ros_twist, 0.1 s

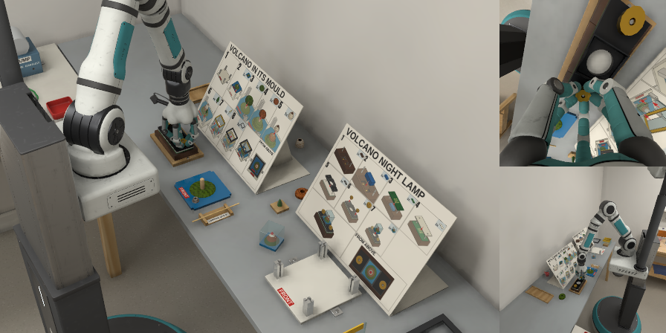R 400 220 923, 0 0 -100, 86 -50 0, 20, tips 0 -18 147, 17 -7 147, 12 14 147, -8 15 147, -17 -4 146. Base. Camera -352 -1268 2196, 43 64 -64, 83 -55 0

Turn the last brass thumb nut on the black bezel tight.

twist: {linear: {x: -0.004, y: 0.000, z: -0.002}, angular: {x: 0.01, y: -0.03, z: -0.70}}
gripper: {position: 0.005}
thumb: {thumb_x: 0.000, thumb_y: 0.000, thumb_z: 0.000}
index: {index_x: 0.000, index_y: 0.000, index_z: 0.000}
middle: {middle_x: 0.000, middle_y: 0.000, middle_z: 0.000}
ring: {ring_x: -0.019, ring_y: -0.014, ring_z: -0.005}
little: {little_x: -0.001, little_y: -0.011, little_z: 0.000}
cmd_vel: {linear: {x: 0.000, y: 0.000}, angular: {z: 0.00}}
